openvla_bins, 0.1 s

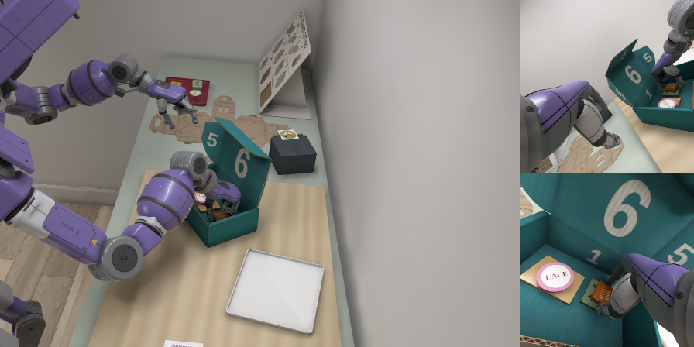R -102 113 1532, -10 81 58, 91 -15 38, 23, tips 15 20 124, 15 70 125, 6 45 63, -11 43 55. L -222 -146 1641, 32 81 50, -93 18 31, 37, tips 15 -11 124, 15 -83 125, 6 -43 74, -10 -40 66. Base. Camera 1038, 10 -81 -58

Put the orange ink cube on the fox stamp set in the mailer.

128 128 128 128 128 128 20 128 125 129 128 129 128 128 128 128 128 128 128 128 128 128 128 128 128 99 128 128 128 128 128 128 128 128 128 128 128 128 128 128 128
